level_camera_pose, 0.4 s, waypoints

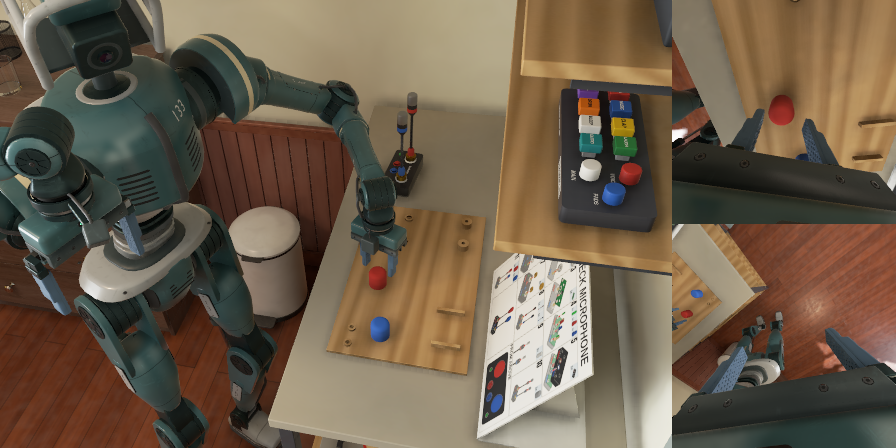R -339 619 567, 0 100 0, -60 0 -80, 110. L 32 1080 983, 0 100 0, 83 0 -56, 54. Base. Camera 1152, -4 69 72, 100 6 0
R415655392500600500440500420110 L508770496500600500583500444054 B500500500

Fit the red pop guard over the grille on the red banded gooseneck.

L507781497500600500583500444054
